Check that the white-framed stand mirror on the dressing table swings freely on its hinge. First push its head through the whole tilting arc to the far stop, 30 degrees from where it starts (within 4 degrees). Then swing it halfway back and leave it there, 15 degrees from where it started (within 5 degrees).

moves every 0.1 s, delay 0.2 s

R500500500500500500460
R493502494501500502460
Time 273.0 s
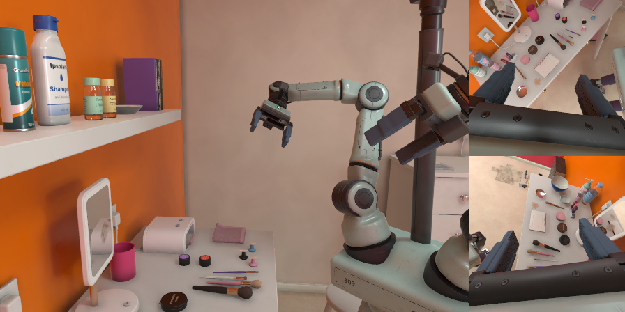C511 R530536495479554418410457495094e615509526 L571529399438564546578541548094e675514395

R481506485502501505460
R465513474503502509460
R452519466505504513460
R443523463506505515460
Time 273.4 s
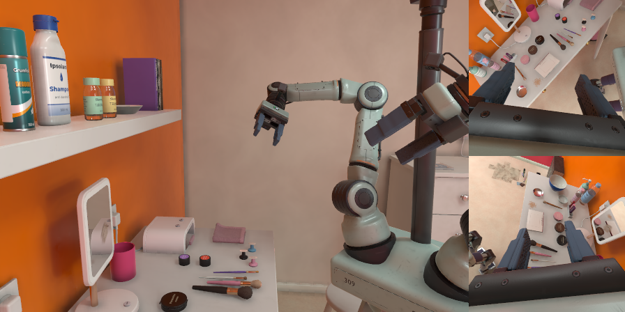C511 R524537491476554419412452494054e612508525 L571529399438564546578541548094e675514395

R438526463507507517460
R436528465508508517500
R435529466508510518469
R434528467509511518500
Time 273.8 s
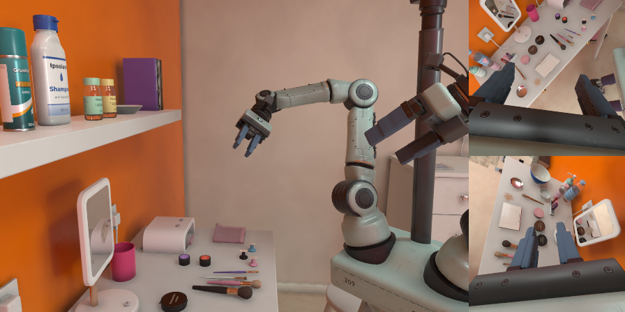C511 R504546479461554426422437496014e602506524 L571529399438564546578541548094e675514395

R433527468510513518500
R433524468511514518500
R433522468511516518500
R433517466511517518500
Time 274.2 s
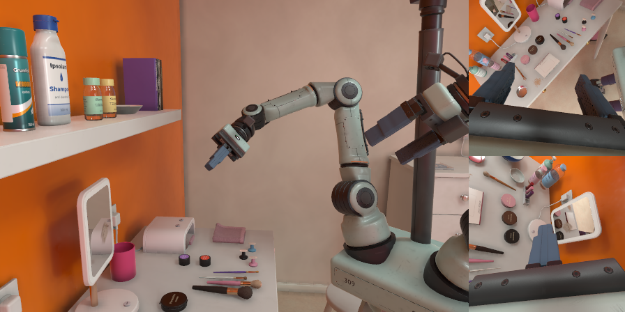C511 R484554469443552437434425497000e591505521 L571529399438564546578541548094e675514395

R433513465512518518500
R433507463512518517500
R434503461513519517500
R442499464511518514500e445523463
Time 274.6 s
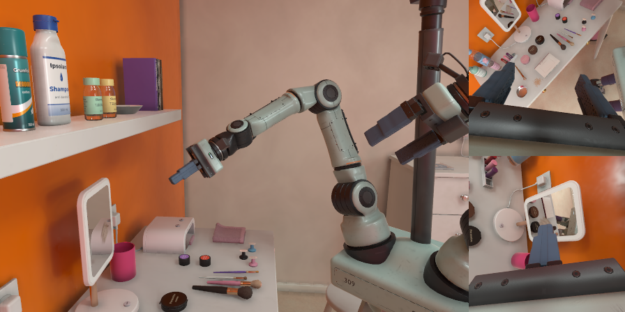C511 R458561456420544459453412497000e567508512 L571529399438564546578541548094e675514395

R454496470509516512500
R470496481506511508500
R485497490
hold
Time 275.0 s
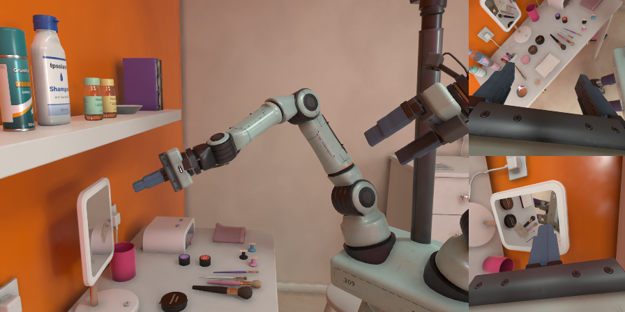C511 R441560445409536480465407494000e551515501 L571529398438564546578541548094e675514395

hold
R499499500
hold
R496500500
R482500501
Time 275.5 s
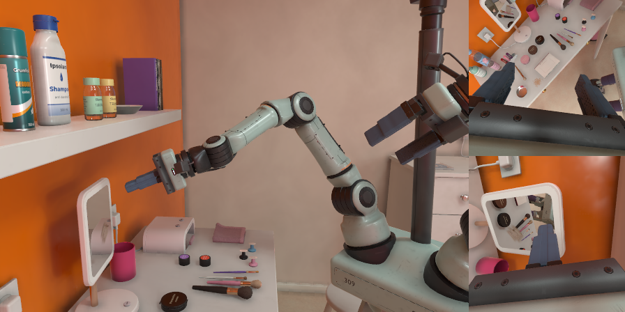C511 R440560444408535482466406493000e550516499 L571529399438564546578541548094e675514395

R466500502
R457500502
R458500502
R465499501
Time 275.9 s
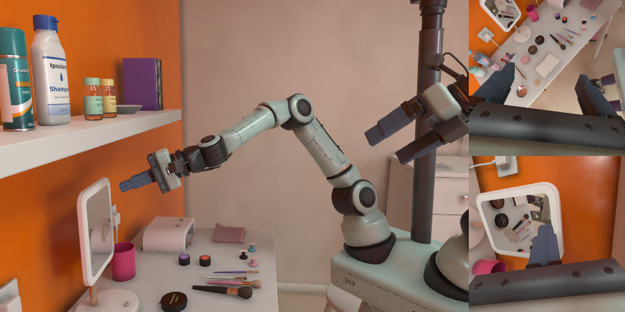C511 R435560445408535482466406493000e547519498 L571529399438564546578541548094e675514395

R471498501
R476498500
R477499500
R478500500
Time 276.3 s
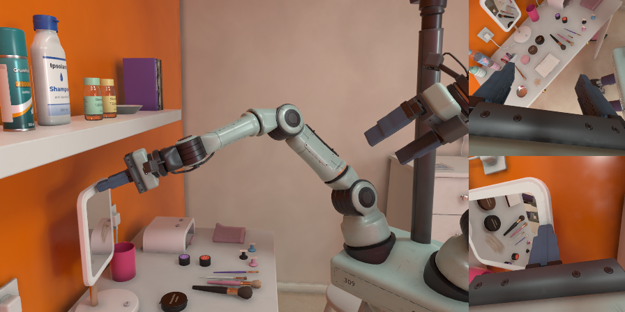C511 R421559445408535481466406493000e538527493 L571529399438564546578541548094e675514395

R478502500
R479503500
R481504499
R484503499
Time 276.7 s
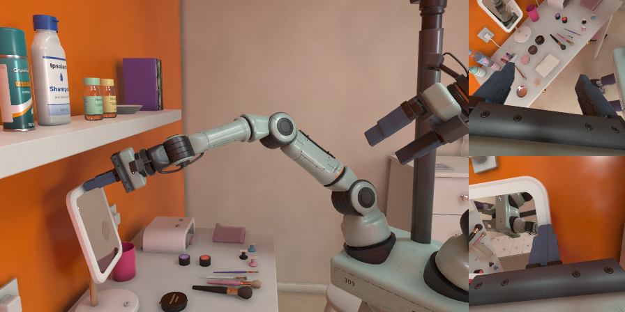C511 R414559445408535482466406493000e534531491 L571529399438564546578541548094e675514395

R487503499
hold
R496501500
hold
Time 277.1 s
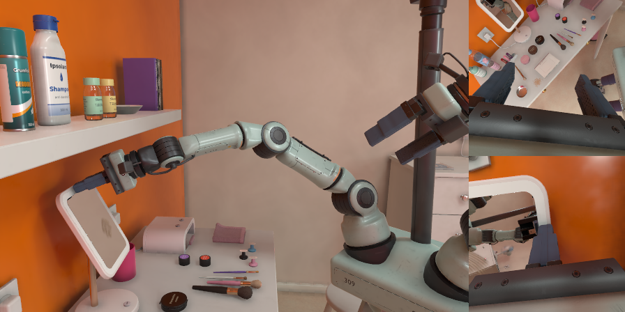C511 R408560445408535482466406493000e529538489 L571529399438564546578541548094e675514395

hold
R501501500
R512505500501500498500
R526511500501500496500
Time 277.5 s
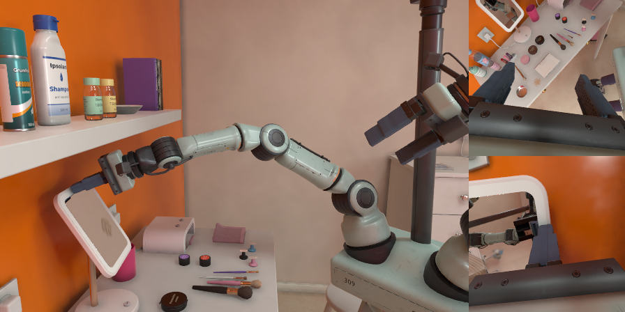C511 R408561445408535482466406493000e529539489 L571529399438564546578541548094e675514395

R541521501501500494500
R550533502501500492500
R551545502502501490500
R548552502502500489500
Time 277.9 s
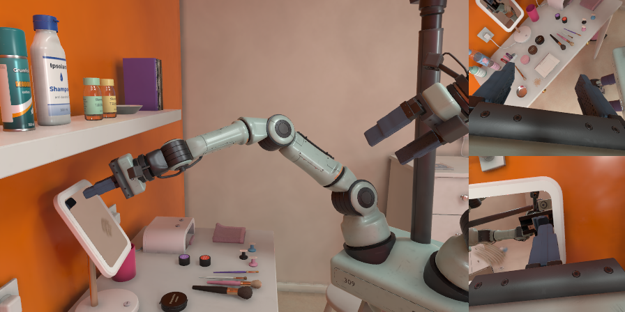C511 R419567445410540482461408492000e536529492 L571529399438564546578541548094e675514395

R543557501502500489500
R537561502502500489500
R528565501502500489500
R518566501502500490500
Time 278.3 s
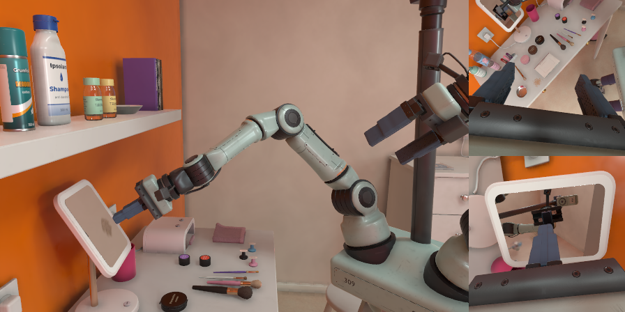C511 R433583445415550483451413490000e540525494 L571529399438564546578541548094e675514395

R504557501502500491500
R493543500502500493500
R486528500
R483519499
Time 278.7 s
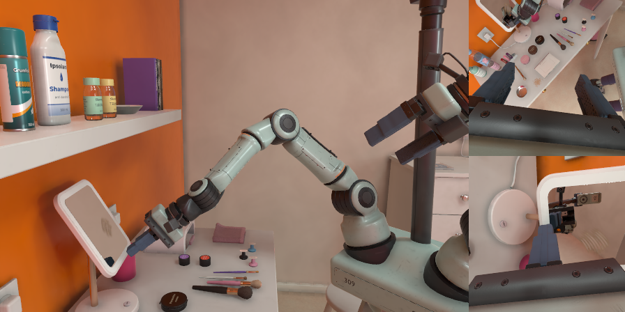C511 R438605446422560484441420488000e535530491 L571529399438564546578541548094e675514395

R483514500
R484511500
R488508500
R492504500
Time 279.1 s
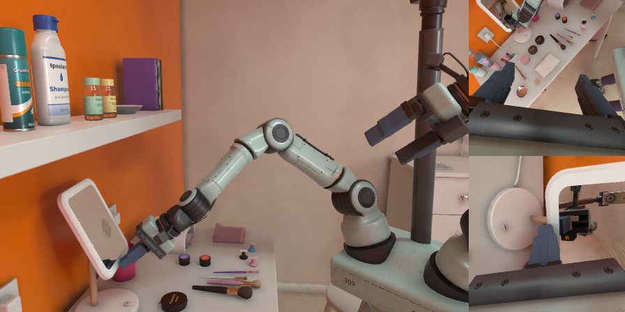C511 R433611446423562485439421488000e532534489 L571529399438564546578541548094e675514395

R497500500
R503496501
R514488503
R522482504
